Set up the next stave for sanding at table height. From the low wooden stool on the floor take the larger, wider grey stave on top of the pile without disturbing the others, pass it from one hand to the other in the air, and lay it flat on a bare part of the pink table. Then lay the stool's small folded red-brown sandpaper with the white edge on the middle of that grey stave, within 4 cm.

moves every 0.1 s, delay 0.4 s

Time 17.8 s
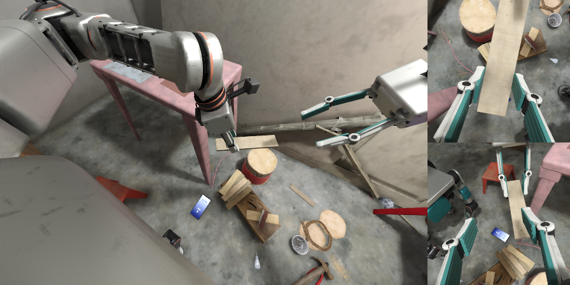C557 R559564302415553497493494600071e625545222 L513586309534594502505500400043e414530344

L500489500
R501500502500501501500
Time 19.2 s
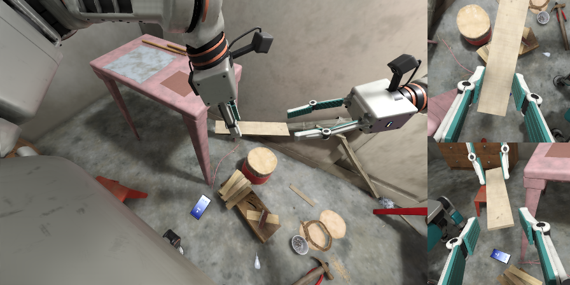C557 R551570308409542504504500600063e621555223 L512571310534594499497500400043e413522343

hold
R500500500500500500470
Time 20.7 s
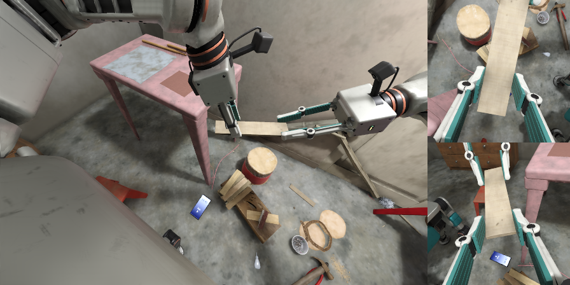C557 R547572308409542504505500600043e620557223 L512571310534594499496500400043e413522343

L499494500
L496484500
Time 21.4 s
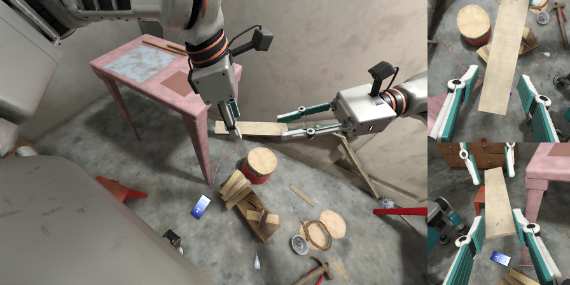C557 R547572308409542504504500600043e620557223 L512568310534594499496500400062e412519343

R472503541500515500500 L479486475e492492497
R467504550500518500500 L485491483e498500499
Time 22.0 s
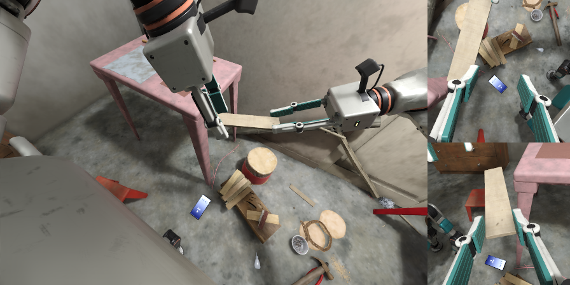C557 R541573318411543515516501599043e616560228 L500555299535594499497500400062e406511341

R464504557501522500500
R464504556501522500500
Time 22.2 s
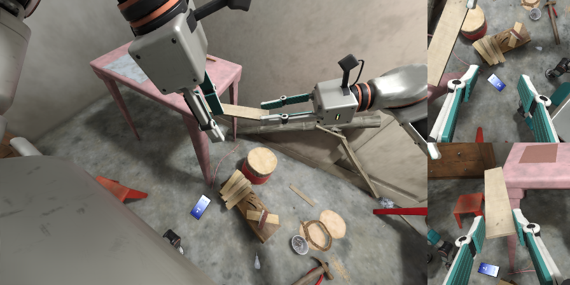C557 R535575327413543524527501596043e612562232 L499554298535594499497500400062e406511341

R463504556501521501500
R463504556501521500500
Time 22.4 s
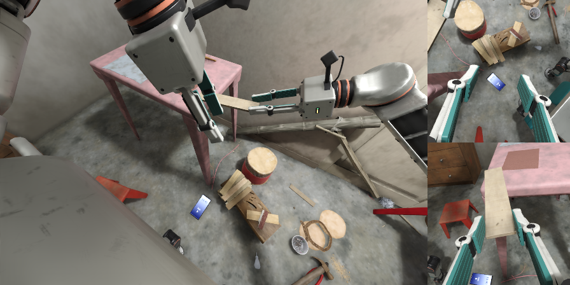C557 R529575336417543535539500592043e608563236 L499554297534594499496500400062e406511341

R464504556501521500500
R466504553501521500500
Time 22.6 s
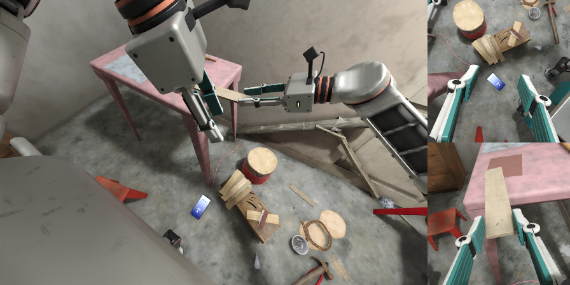C557 R523576346421543544549500587043e602563240 L499554297534594499496500400062e406511341

R468503549501519500500
R473503542501517500500
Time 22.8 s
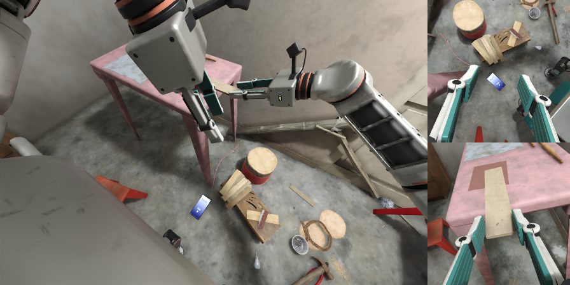C557 R517577355427543553559500581043e596563245 L499554297534594499496500400062e406511341

R479502534501513500500
R486502523500510500500
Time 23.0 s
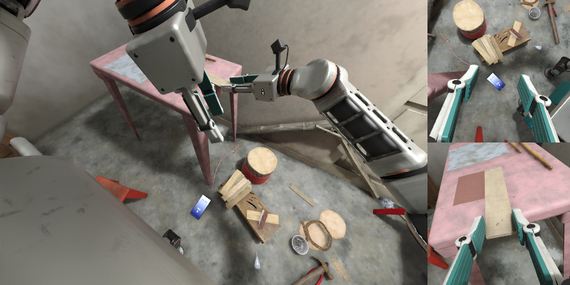C557 R511578364434543561568500573043e589562250 L499554297534594499496500400062e406511341

hold
hold
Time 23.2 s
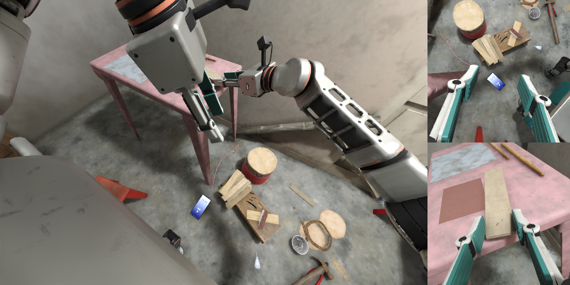C557 R506578372440542568575500566043e581560254 L499554297534594499496500400062e406511341

hold
hold
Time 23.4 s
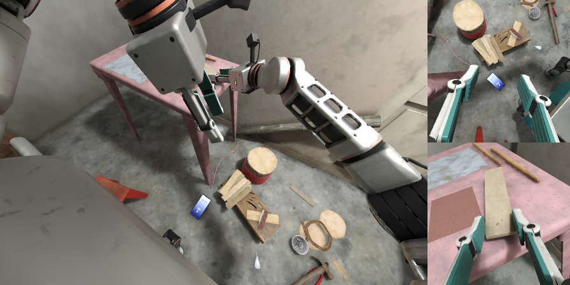C557 R502579378446542572580500560043e576560257 L499554297534594499496500400062e406511341

R499507501
R499513501501499500500
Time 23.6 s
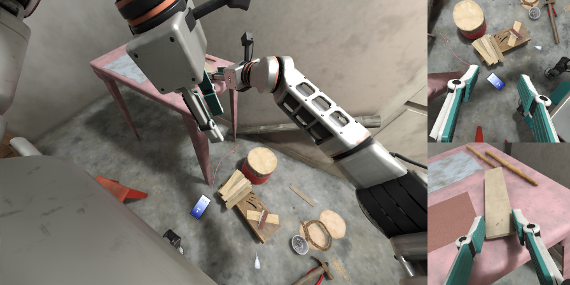C557 R501579380448543574582500557043e575559257 L499554297534594499496500400062e406511341

R499519501
R500519501
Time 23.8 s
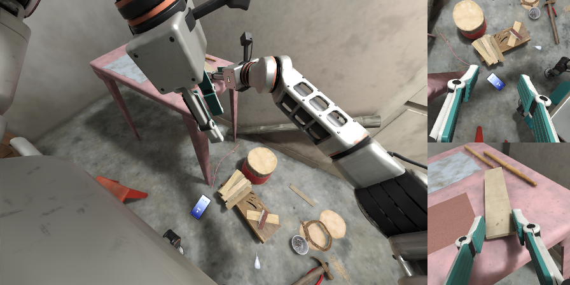C557 R501579380448543574582500557043e575559257 L499554297534594499496500400062e406511341

R500514501
R500507501500500500515
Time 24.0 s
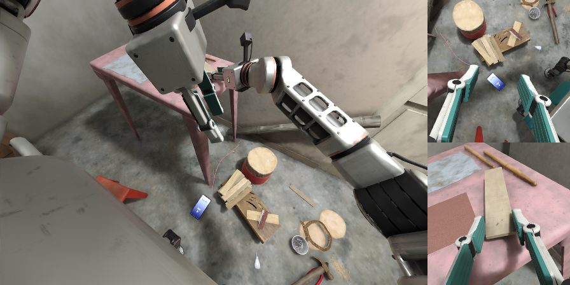C557 R501581380448543574582500557043e574560257 L499554297534594499496500400062e406511341

hold
hold
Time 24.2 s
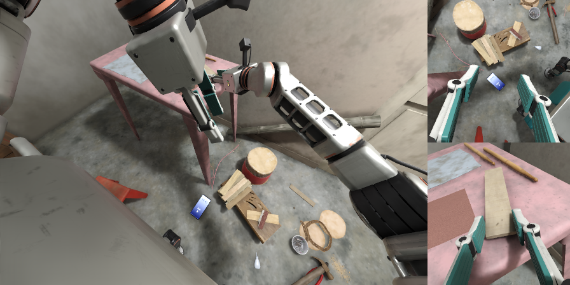C557 R501584380448542574582500558043e573562257 L499554297534594499496500400062e406511341

hold
hold
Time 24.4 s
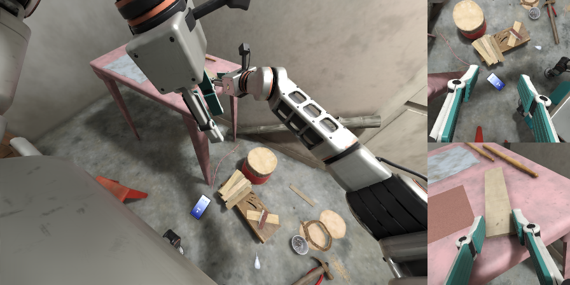C557 R501586380447542574582500558043e573563257 L499554297534594499496500400062e406511341

hold
R505491493
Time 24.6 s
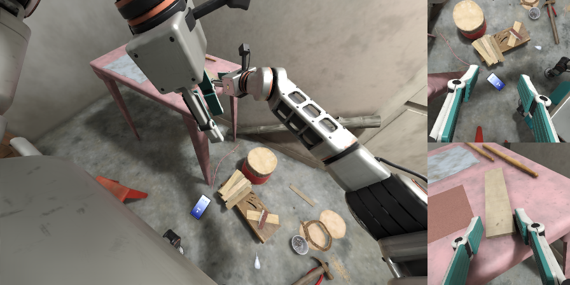C557 R501586381447542574582500558058e573563257 L499554297534594499496500400062e406511341

R511482485
R519471474
R524471466501499502500
R525486462503497508500
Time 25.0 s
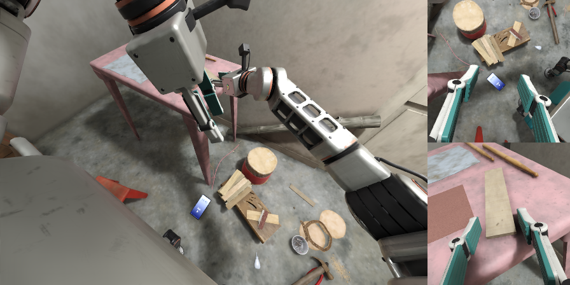C557 R501586380447542574582500558058e573563256 L499554297534594499496500400062e406511341

R525506462506494514500
R524524462508493519500
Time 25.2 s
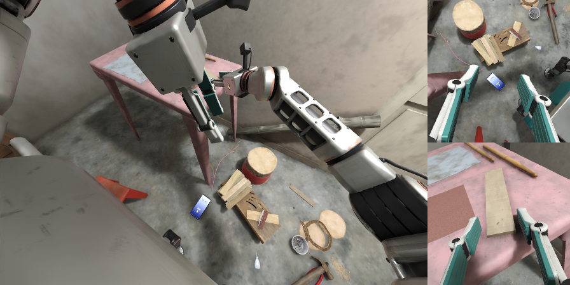C557 R503582378448542574582500558058e579562255 L499554297534594499496500400062e406511340

R524532463509494521500
R526538462508497522500
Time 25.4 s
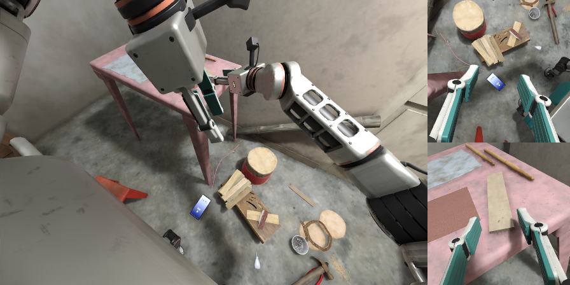C557 R507577372447541574582500558058e587563251 L499554297535594499496500400062e406511341

R528542460507501521500
R529546458505504519500
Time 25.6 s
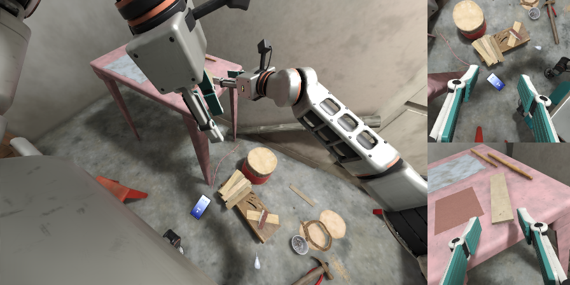C557 R511579366442534574579505561058e592571243 L499555298534594499496500400062e406511341

R529547457503507517500
R529547457501509516500
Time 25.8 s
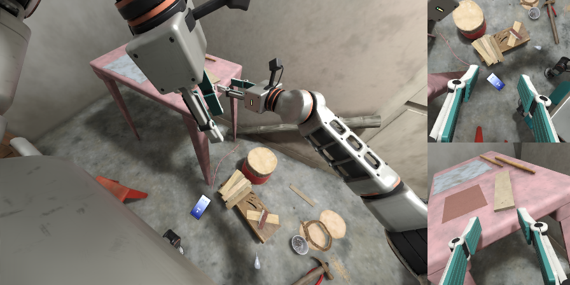C557 R514584359436523573576511564058e595581234 L499554297534594499496500400062e406511340

R529548458500511514500
R528548458498513512500
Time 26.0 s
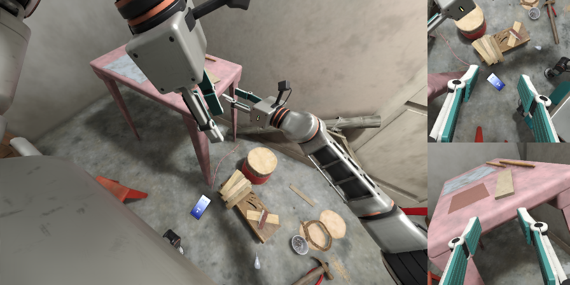C557 R519591353434513574575518564058e594591224 L499554297534594499496500400062e406511341

R527549458497514511500
R527549458495515509500
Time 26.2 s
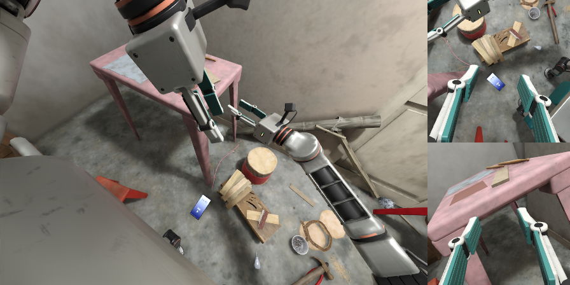C557 R524598345436505577575524561058e591600212 L499554297534594499496500400062e406511341

R526550458494515508500
R526550459493516506500
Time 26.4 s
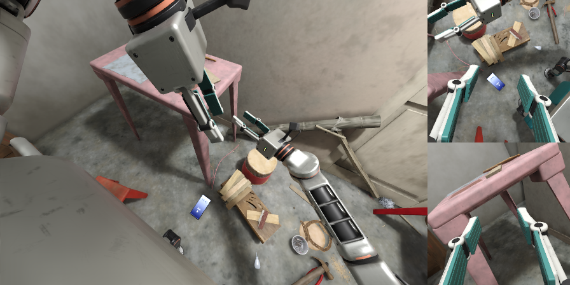C557 R529606338441501581577530556058e586608201 L499554297534594499496500400062e406511341

R525551459491517505500
R524552459490517504500
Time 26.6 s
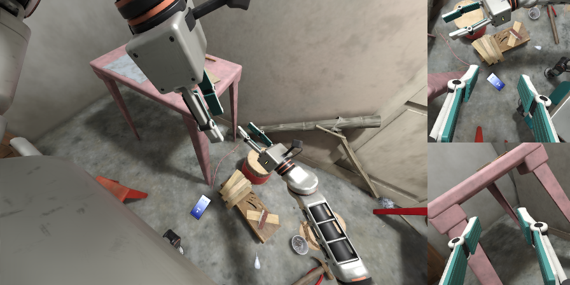C557 R533614331448499585579536549058e582612190 L499554297534594499496500400062e406511341

R523552459488517503500
R522554459487517501500
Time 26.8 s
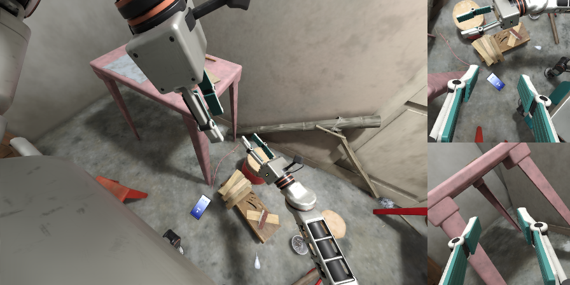C557 R538623324455500589582541541058e577615180 L499554297534594499496500400062e406511341

R521553460485517500500
R520555460484516499500
